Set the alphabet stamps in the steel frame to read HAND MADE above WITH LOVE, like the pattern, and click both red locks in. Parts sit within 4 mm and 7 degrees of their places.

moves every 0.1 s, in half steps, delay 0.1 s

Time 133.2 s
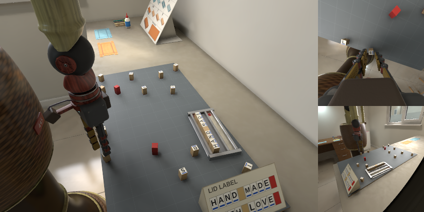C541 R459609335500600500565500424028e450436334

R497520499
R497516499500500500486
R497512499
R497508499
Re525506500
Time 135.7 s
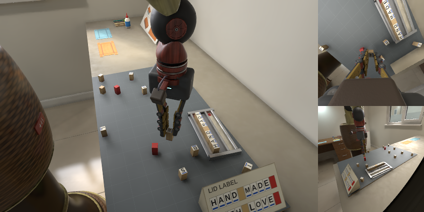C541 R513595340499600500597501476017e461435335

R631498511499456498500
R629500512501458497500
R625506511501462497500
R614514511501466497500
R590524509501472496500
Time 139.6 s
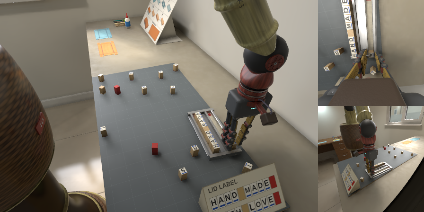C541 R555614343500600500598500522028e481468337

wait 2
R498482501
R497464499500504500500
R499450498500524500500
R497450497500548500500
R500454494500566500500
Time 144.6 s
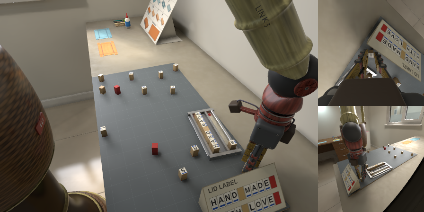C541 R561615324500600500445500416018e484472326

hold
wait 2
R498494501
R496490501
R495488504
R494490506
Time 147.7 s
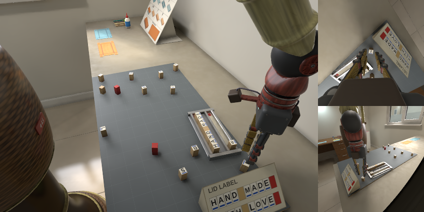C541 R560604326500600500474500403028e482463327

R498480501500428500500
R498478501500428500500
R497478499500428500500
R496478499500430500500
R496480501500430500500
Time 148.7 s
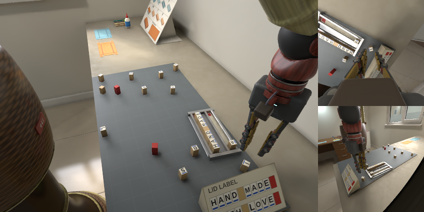C541 R560598326500600500576500435028e480458327

R498504501500480500500
hold
hold
hold
R497500499
R497506499
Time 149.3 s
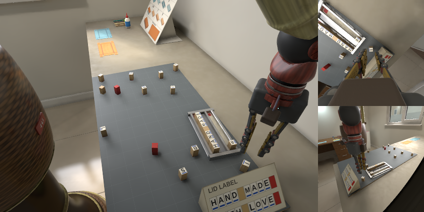C541 R560599326500600500583500445028e481459327

R496520499500498500500
R496532499
R496542499
R500544500
R498540501
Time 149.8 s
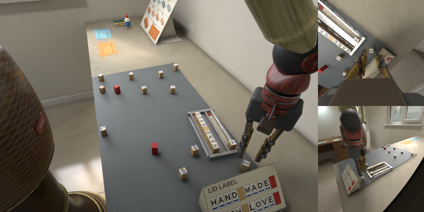C541 R560605326500600500584500446028e482464327

R496530501
R498518501
R498514501499500498486
R496512499
R496508499
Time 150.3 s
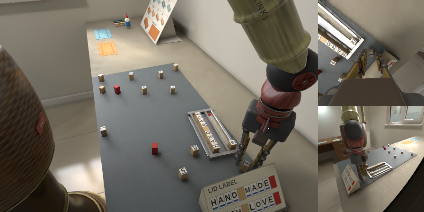C541 R560614326500600500584500445028e484470327

hold
hold
R498496501
hold
hold
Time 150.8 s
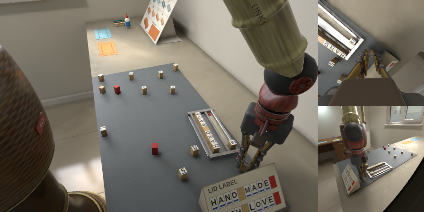C541 R560615326500600500584500445017e484471327

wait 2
R498480501
R498464501500502500500
R498436501500508500500
R494424500500518500500
R498420501499540498500
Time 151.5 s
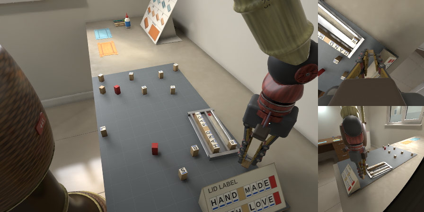C541 R560607326500600500582499442017e483466327

R497434503500562500500
R496446508498572501500
R498452511498574501500
R493464522497574499500
R492474530497574499500
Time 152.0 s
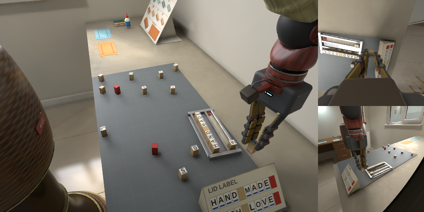C541 R560593327501600498540498408017e479454328

R488486538498574501500
R489492540498574501500
R489496540498574501500
R489498540498574501500
R489500540498576501500
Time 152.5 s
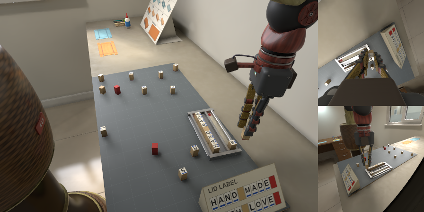C541 R557591337499600496476496403017e478452334

R489506540498576501500
R487514536498574501500
R488522532500574500500
R490532527500572500500
R494536519501570502500
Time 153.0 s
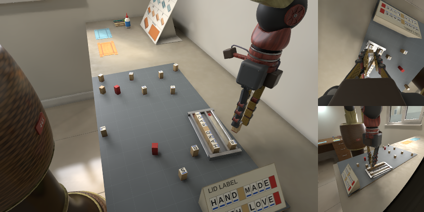C541 R555595347495600496422494437017e479455339

R496536512501560502500
R496530506500548500500
R496520501500532500500
R497510499500520500500
R497504499500510500500
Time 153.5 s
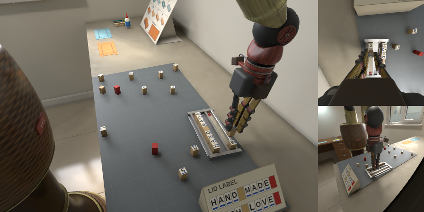C541 R555603349492600498403492475017e481462341

hold
hold
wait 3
R499496496
hold
hold
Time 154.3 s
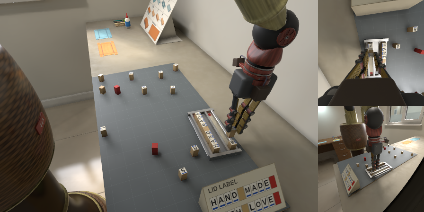C541 R555604349492600498403492478017e481463340

hold
R497506499
R497518499
R499528496
R501526496
R499522496
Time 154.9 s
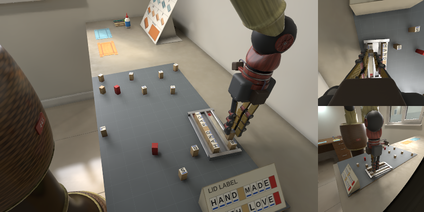C541 R555607349492600498403492478017e482466340

R497516499
R497512499
R497510499
R497508497501500496500
R496504495501500491500
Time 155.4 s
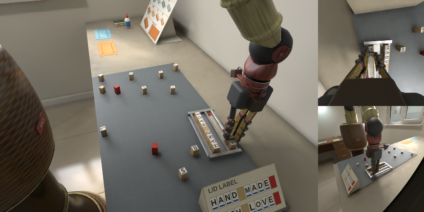C541 R555613348492600498403492478017e483470340

R496500495
R497498497502500495500
R497498499
hold
hold
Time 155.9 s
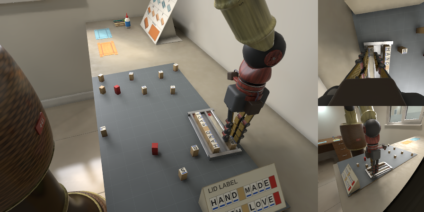C541 R554614348497600500403497478017e482469340

hold
R497496499500500500510
hold
hold
hold
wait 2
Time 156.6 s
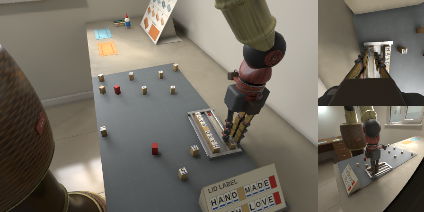C541 R554614348497600500403497478026e482469340

hold
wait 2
R497480499
R494464502
R480442515499490498500
R454434531500478500500
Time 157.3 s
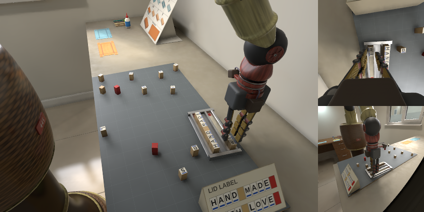C541 R554611348497600500403497478028e481466340

R427444553500464500500
R406468571500456500500
R393488582498450501500
R393494582500448500500
R392496580501446502500
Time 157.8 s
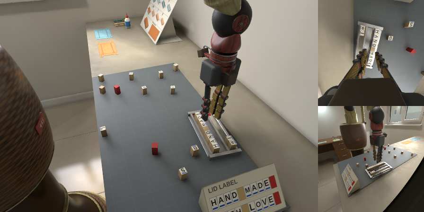C541 R536600362499600498414498449028e472449349

R394498577501444502500
R394496579501442502500
R394498579501440502500
R394496579503438501500
R394498577503436501500
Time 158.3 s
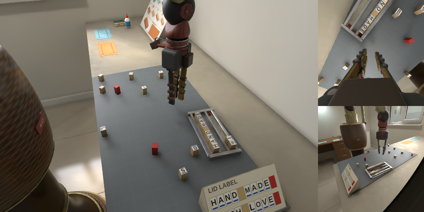C541 R508600385500600497453498412028e457440366

R394496579503436501500
R392498580501436502500
R394498579501436502500
R394498579503438503500
R394496579503438503500
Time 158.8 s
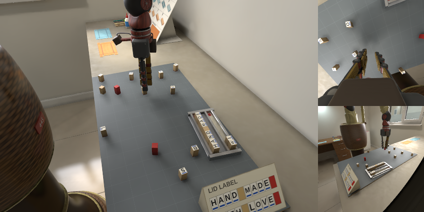C541 R484600404501600498502498400028e446436377

R394496579503438501500
R395496581501440502500
R395498581501442502500
R395498581503444503500
R394500579503446503500
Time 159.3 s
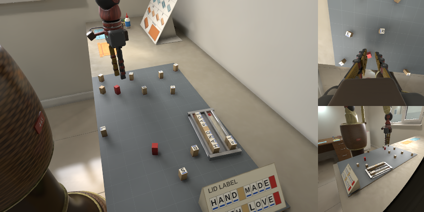C541 R457600424501600498552498415028e430435392

R398504578503450503500
R405510574501456502500
R421520559501464502500
R443526543501474502500
R468526524503484503500
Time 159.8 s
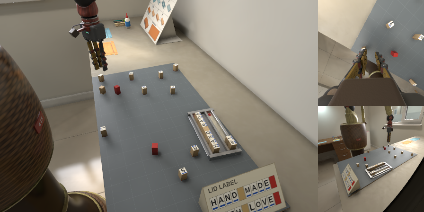C541 R432604444501600499583499445028e413439406

R487518511503492501500
R496508501503496501500
hold
hold
hold
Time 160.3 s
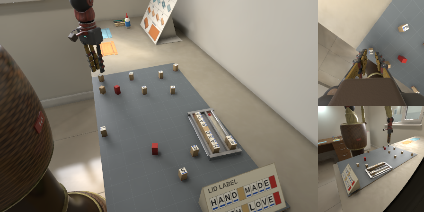C541 R429608447500600500587500450028e412442407

R497506499
R498514501
R499522498
R500520500
R499520496
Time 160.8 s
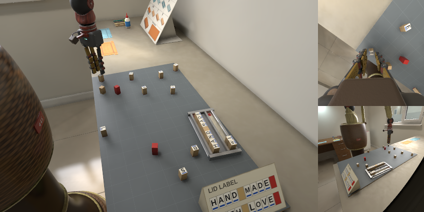C541 R429611447500600500586500450028e413444409

R499516496500500500486
R499512496
R499506498
hold
R497498499
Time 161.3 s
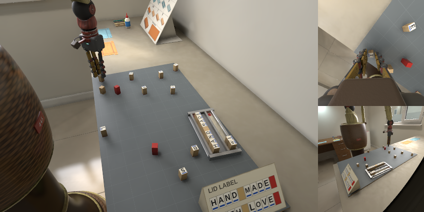C541 R429615447500600500586500450024e414448410

hold
hold
hold
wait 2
R499480498
R499462498
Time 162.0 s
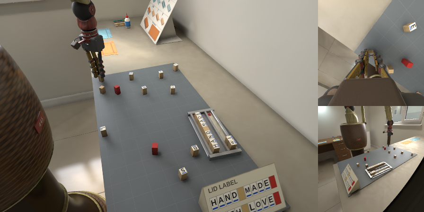C541 R429615447500600500586500450017e414448410

R502432495500502500500
R510414486500510500500
R541416466500524500500
R573436443497536499500
R599462425497546499500
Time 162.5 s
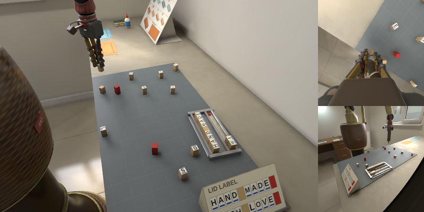C541 R434599443500600500581500441017e413435403

R608480420497552499500
R610492415497556499500
R608496414497558497500
R608496414497562497500
R608496414497564497500
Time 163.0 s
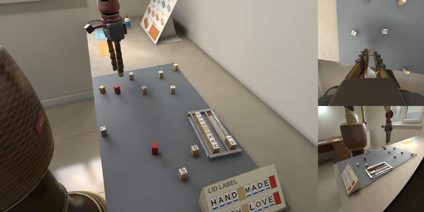C541 R461595423500600499546499411017e429431389

R610498415495564498500
R610498415495566498500
R610498415496568499500
R610498415497568499500
R610498415497566499500
